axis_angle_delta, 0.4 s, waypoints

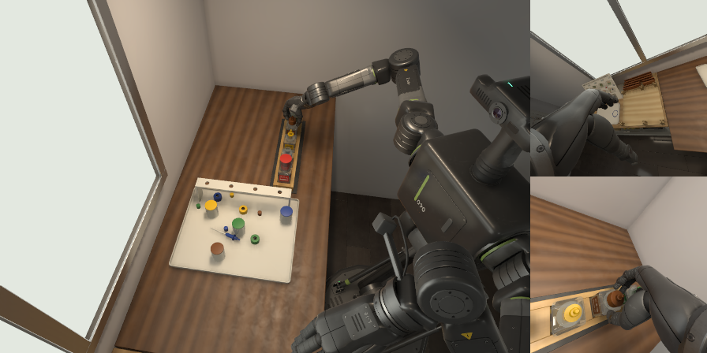R 195 -686 123, -1 0 -100, 39 -92 0, 42, tips 15 18 124, 24 75 126, 6 75 126, -10 40 66, -21 39 59. L 477 234 561, 0 0 -100, -100 0 0, 96, tips 15 12 123, 21 -106 124, 4 -106 125, -13 -107 122, -28 -104 102. Base. Camera 618 339 1154, -17 -59 -79, -96 28 0

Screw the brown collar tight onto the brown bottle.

right position: -0.1 -0.1 0.0; rotation: 0.00 -0.02 1.00 28.0; gripper: 2.5; thumb: 0.0 0.7 0.0; index: 0.0 -1.0 0.0; middle: 0.0 -1.0 0.0; ring: 0.0 0.0 0.0; little: 0.0 0.0 0.1
left position: 0.0 0.0 0.0; rotation: -0.22 0.97 0.07 0.1
base: 0.0 0.0 0.0
